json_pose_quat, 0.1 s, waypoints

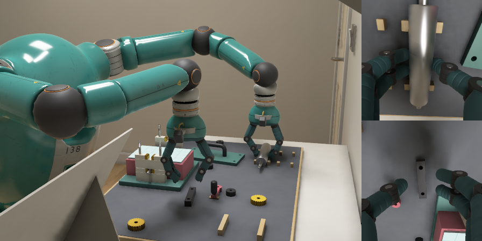R 499 -73 887, 0 1 -100, -97 -25 -1, 36, tips 0 -27 145, 12 26 147, -12 26 147. L 585 285 834, 0 1 -100, -99 -14 0, 24, tips 0 20 145, 12 -21 146, -12 -21 146. Base. Camera 898 -932 1285, -42 87 -27, 90 43 -2
{"right": {"position": [0.499, -0.073, 0.887], "rotation": [0.004, -0.791, 0.612, 0.000], "gripper": 0.036, "thumb": [0.000, -0.027, 0.145], "index": [0.012, 0.026, 0.147], "middle": [-0.012, 0.026, 0.147]}, "left": {"position": [0.585, 0.285, 0.834], "rotation": [0.005, -0.755, 0.656, 0.003], "gripper": 0.024, "thumb": [0.000, 0.020, 0.145], "index": [0.012, -0.021, 0.146], "middle": [-0.012, -0.021, 0.146]}, "base": [0.000, 0.000, 0.000]}

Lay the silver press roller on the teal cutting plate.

{"right": {"position": [0.499, -0.073, 0.888], "gripper": 0.035, "thumb": [0.000, -0.027, 0.146]}, "left": {"position": [0.585, 0.285, 0.840], "gripper": 0.009, "thumb": [0.000, -0.005, 0.133], "index": [0.012, 0.000, 0.138], "middle": [-0.012, 0.000, 0.138]}}
